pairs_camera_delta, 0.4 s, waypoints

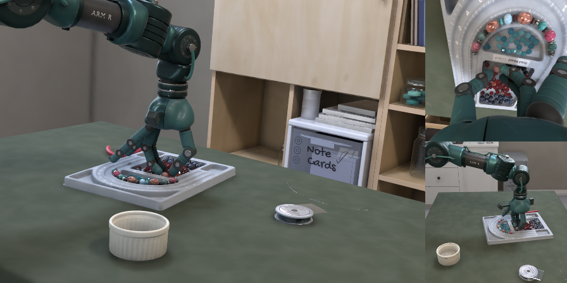R -92 51 1343, -8 97 24, -96 -14 25, 10, tips 0 -15 144, 35 103 129, 12 13 146, -12 13 147, -35 100 131. Camera 1143, 7 -97 -24

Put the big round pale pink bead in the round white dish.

position x=-1 y=+3 z=+1 rotation rx=+0.0 ry=+0.1 rz=+0.1 thumb thumb_x=+0 thumb_y=+0 thumb_z=+0 index index_x=+0 index_y=-1 index_z=+0 ring ring_x=+0 ring_y=+0 ring_z=+0 little little_x=+0 little_y=+3 little_z=-3
